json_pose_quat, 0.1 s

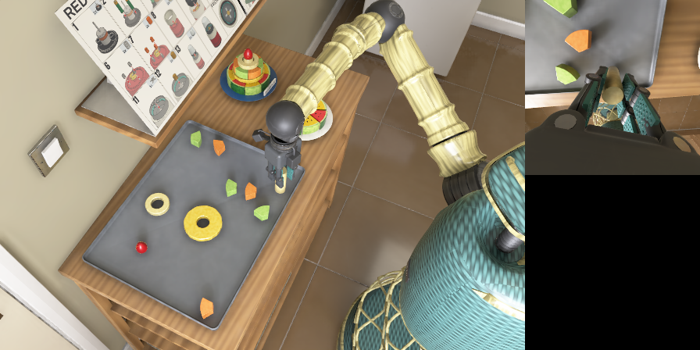R 581 -139 943, -1 -1 -100, -57 -82 1, 27. Camera 481 570 2036, 11 -53 -84, -97 -22 1
{"arm": {"position": [0.581, -0.139, 0.943], "rotation": [0.006, 0.955, -0.296, -0.001], "gripper": 0.027}}

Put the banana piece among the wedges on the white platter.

{"arm": {"position": [0.581, -0.139, 0.948], "gripper": 0.025}}
